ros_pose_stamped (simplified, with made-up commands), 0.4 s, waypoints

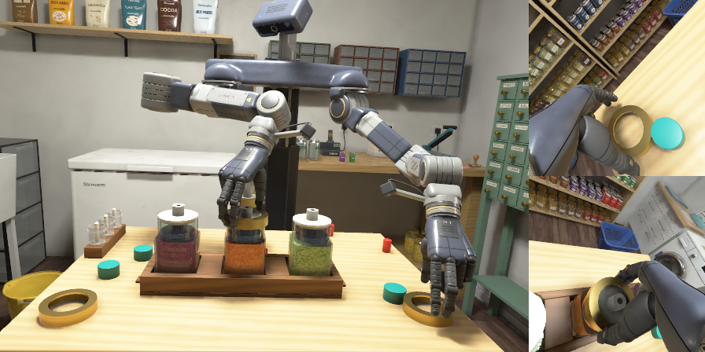R 581 -122 968, 1 2 -100, 79 -61 0, 82, tips 14 -2 125, 23 95 126, 6 95 125, -10 41 57, -22 41 52. L 686 226 863, 0 0 -100, -97 25 0, 96, tips 15 12 123, 24 -106 124, 6 -106 125, -10 -40 66, -21 -40 59. Base. Camera 1277 -131 1187, -98 6 -19, 5 100 5
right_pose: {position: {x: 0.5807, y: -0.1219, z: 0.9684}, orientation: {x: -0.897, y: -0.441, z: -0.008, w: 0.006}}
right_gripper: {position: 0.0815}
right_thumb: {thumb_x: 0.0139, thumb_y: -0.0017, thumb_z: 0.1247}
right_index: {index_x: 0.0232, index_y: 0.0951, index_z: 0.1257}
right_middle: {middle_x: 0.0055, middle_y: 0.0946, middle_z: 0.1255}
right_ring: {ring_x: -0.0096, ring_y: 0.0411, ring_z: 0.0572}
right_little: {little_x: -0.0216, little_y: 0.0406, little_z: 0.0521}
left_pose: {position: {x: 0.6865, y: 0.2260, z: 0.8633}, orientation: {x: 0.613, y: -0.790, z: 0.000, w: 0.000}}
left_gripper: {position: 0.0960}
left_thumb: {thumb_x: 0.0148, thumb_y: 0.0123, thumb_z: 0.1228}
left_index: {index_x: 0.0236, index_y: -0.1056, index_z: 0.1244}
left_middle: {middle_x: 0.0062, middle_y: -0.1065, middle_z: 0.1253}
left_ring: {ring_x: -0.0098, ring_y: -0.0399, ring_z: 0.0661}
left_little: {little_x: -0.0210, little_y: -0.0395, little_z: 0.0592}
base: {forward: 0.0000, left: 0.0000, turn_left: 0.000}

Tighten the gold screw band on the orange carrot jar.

right_pose: {position: {x: 0.5807, y: -0.1219, z: 0.9684}, orientation: {x: -0.999, y: -0.053, z: -0.004, w: 0.002}}
right_gripper: {position: 0.0666}
right_thumb: {thumb_x: 0.0163, thumb_y: 0.0312, thumb_z: 0.1236}
right_index: {index_x: 0.0230, index_y: 0.0777, index_z: 0.1266}
right_middle: {middle_x: 0.0055, middle_y: 0.0774, middle_z: 0.1243}
right_ring: {ring_x: -0.0106, ring_y: 0.0435, ring_z: 0.0553}
right_little: {little_x: -0.0215, little_y: 0.0412, little_z: 0.0507}
left_pose: {position: {x: 0.6872, y: 0.2264, z: 0.8630}, orientation: {x: 0.608, y: -0.794, z: 0.001, w: 0.001}}
left_thumb: {thumb_x: 0.0148, thumb_y: 0.0124, thumb_z: 0.1228}
left_index: {index_x: 0.0236, index_y: -0.1055, index_z: 0.1244}
left_middle: {middle_x: 0.0061, middle_y: -0.1063, middle_z: 0.1249}
left_ring: {ring_x: -0.0099, ring_y: -0.0399, ring_z: 0.0660}
left_little: {little_x: -0.0207, little_y: -0.0395, little_z: 0.0593}
base: {forward: -0.0003, left: 0.0003, turn_left: 0.000}
